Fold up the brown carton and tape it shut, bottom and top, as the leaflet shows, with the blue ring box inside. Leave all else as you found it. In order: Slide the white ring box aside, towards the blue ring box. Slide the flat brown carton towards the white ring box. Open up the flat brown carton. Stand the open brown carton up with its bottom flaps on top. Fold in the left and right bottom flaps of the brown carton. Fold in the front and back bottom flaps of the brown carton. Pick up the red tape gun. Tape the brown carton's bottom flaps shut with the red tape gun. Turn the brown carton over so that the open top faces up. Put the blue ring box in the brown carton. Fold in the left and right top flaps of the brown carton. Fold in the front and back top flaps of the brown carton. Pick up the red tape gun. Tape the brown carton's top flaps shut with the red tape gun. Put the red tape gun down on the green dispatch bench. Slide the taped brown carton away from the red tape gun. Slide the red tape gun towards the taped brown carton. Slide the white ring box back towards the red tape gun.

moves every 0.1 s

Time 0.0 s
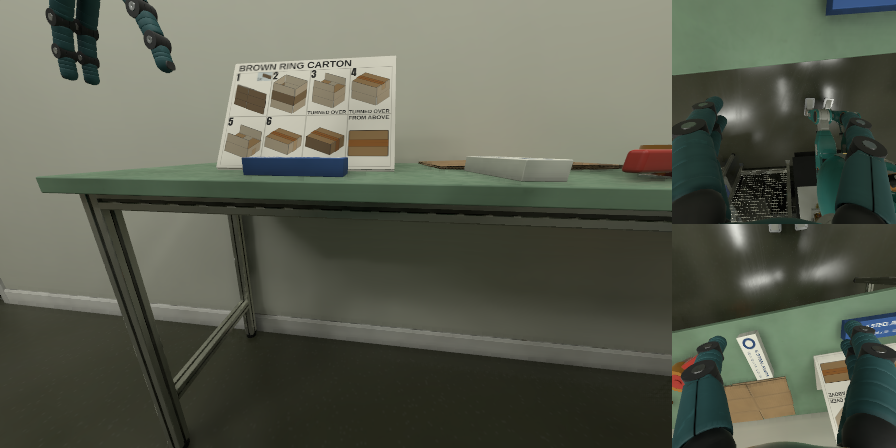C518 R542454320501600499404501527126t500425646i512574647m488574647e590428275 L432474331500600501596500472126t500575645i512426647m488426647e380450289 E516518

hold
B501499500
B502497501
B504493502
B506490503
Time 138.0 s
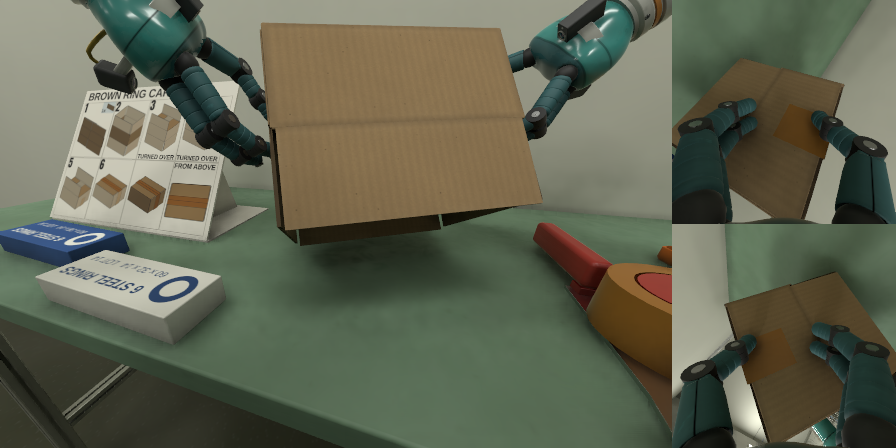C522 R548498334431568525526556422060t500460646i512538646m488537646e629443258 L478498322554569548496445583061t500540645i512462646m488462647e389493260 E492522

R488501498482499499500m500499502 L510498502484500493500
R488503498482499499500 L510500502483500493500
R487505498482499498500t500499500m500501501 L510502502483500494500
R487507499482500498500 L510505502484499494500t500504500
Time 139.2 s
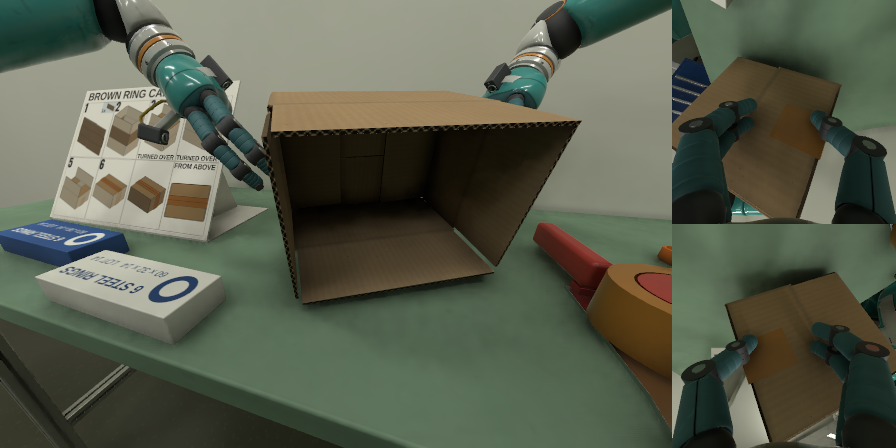C522 R548512335442575467529481406059t500461645i512538646m488538647e607449286 L478512322565575490493519598061t500538645i512463646m488457646e401495269 E492522

R488528499483500498500t500499500 L510526503483497495500
R493524499487500499500 L505522501488497496500t500494500i500502500m500512500
R504512500497500501500 L494512499499497498500t500501501i500498501m500510501
R512502500508501503500 L488503497508497501500t500509501i500493501m500505501
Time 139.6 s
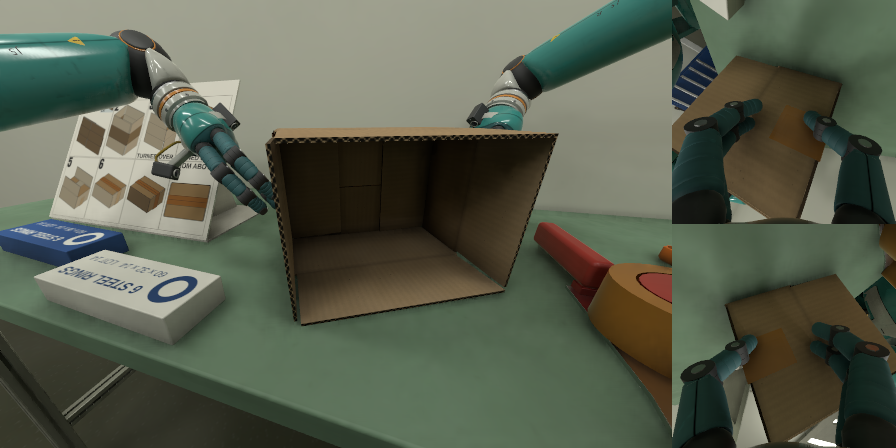C522 R548521335444570455529466411060t500461645i512538646m488539647e599457292 L477521322569569479494534594049t500531645i512468646m488462646e404499269 E492522

R511500499515501503500m500500499 L490500496514498503500t500508501
R505499498517501503500m500499499e525486480 L497500497518499504500m500498500
R501499499518501504500e524488480 L499500498519499504500
R501500499518500504500 L499500499518500503500m500499500
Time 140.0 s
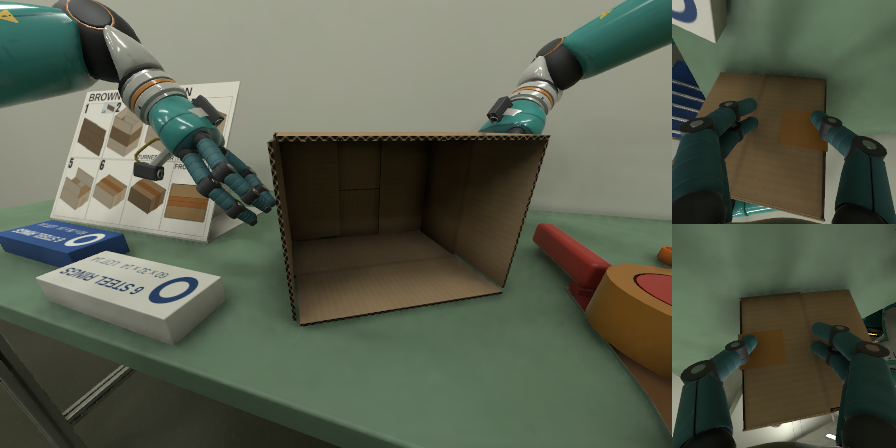C522 R551521335439575474529491405060t500461645i512538646m488538647e610452284 L475521321565576499491509599059t500539646i512463647m488463647e396500263 E492522

R501501498518500503500 L500501498518500503500
R501498499519500503500 L501498498519500504500
R501499498518500504500 L500500498518500504500
R501501498518501504500 L500500498517500503500
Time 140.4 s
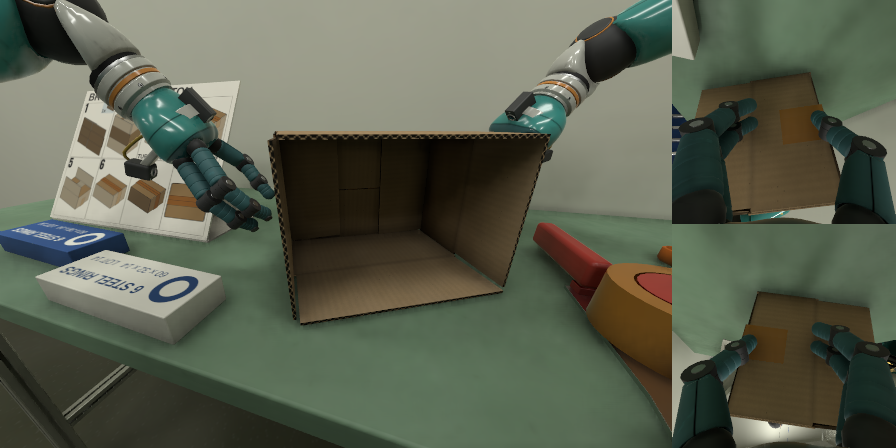C522 R551521335435576495529519406060t500461645i512538646m488538647e619450275 L475521321561577520492481598060t500539646i512462647m488462647e391502258 E492522

R501501498518501504500 L500501498518500503500
R501500498518500503500 L501500498519500503500
R501501498518500503500 L501500498518500503500
R501501498518500504500 L500501499518500504500
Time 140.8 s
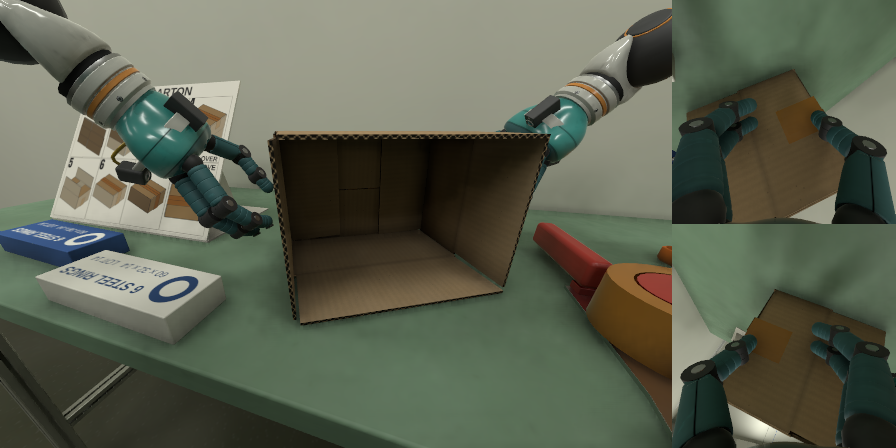C522 R551521335432572514528542414060t500461645i512538646m488538647e626451266 L475521321558572539493457590060t500539646i512462647m488462647e387504252 E492522

R501501499518500504500 L500502499518500504500
R501500499518500503500 L500501498518500503500
R501501498518500504500 L500501498518500503500
R501502498518500504500 L501501499518500504500
